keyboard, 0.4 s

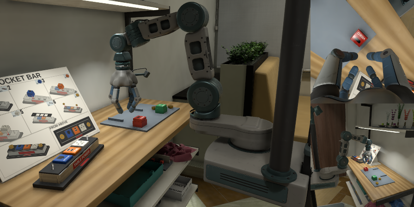R -131 295 1025, 0 100 0, -48 0 -88, 40, tips 0 -30 156, 30 0 156, 0 30 156, -30 0 156. Base. Camera 392, -1 26 96, 100 2 0

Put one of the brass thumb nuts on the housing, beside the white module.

> d43 w97 q11 x10 thumb 0 5 -1 index -5 0 -1 middle 0 -6 -1 ring 6 0 -1
